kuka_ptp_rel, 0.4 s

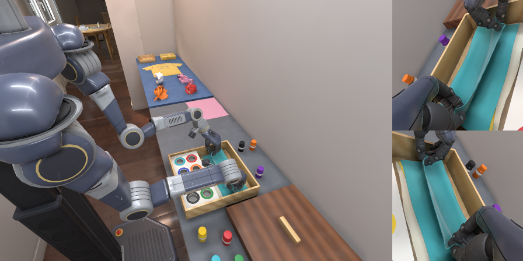R joints -24 21 28 71 13 -64 -45, 531 -111 55, -5 -4 -100, 80 60 -7, 0, tips 12 40 122, 22 48 125, 3 47 126, -13 47 122, -27 49 109. L joints -35 28 50 67 6 -65 -56, 542 106 54, -5 5 -100, -77 63 7, 0, tips 16 -44 123, 21 -58 126, 4 -53 124, -13 -50 122, -27 -51 109. Torso joints 722. Base. Camera 224 -499 750, 28 73 -63, 93 -37 -1

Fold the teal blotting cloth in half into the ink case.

R: PTP_REL {A1 0.08, A2 0.22, A3 -0.07, A4 -0.50, A5 -0.35, A6 -0.35, A7 0.28}
L: PTP_REL {A1 0.05, A2 0.09, A3 -0.17, A4 -0.14, A5 -0.50, A6 -0.36, A7 0.34}
L: SET_thumb({thumb_x 0.8, thumb_y -6.2, thumb_z -3.8})
L: SET_index({index_x 0.5, index_y 4.0, index_z -1.8})
L: SET_middle({middle_x 0.7, middle_y 2.9, middle_z -0.5})
L: SET_ring({ring_x 0.0, ring_y 1.4, ring_z 0.0})
